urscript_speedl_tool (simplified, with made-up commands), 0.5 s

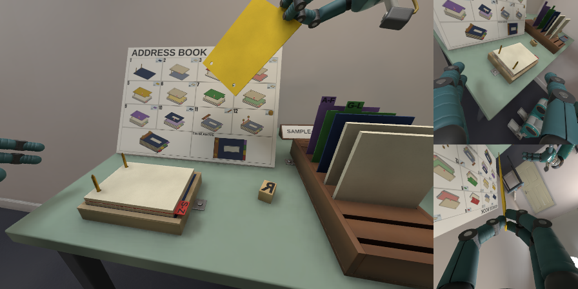R 122 -74 338, -93 28 23, -34 -47 -81, 0, tips 0 -6 144, 12 6 145, -12 6 146. L -284 125 198, 79 43 44, 57 -26 -77, 126, tips 0 75 145, 12 -74 147, -12 -74 147. Base. Head 6 27. Camera 232, 0 45 89, 100 0 0

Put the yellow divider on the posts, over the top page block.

right: speedl(in_tool([0.109, 0.075, 0.121, 0.05, -0.33, 0.61]), a=5)
right: rq_move(255)
right: set_thumb([0.000, 0.000, 0.000])
right: set_index([0.000, 0.000, 0.000])
right: set_middle([0.000, 0.000, 0.000])
left: speedl(in_tool([0.000, 0.000, 0.000, 0.00, 0.00, 0.00]), a=5)
left: rq_move(0)
left: set_thumb([0.000, 0.000, 0.000])
left: set_index([0.000, 0.000, 0.000])
left: set_middle([0.000, 0.000, 0.000])
set_base([0.000, 0.000, 0.000])
set_head([0.00, 0.00])
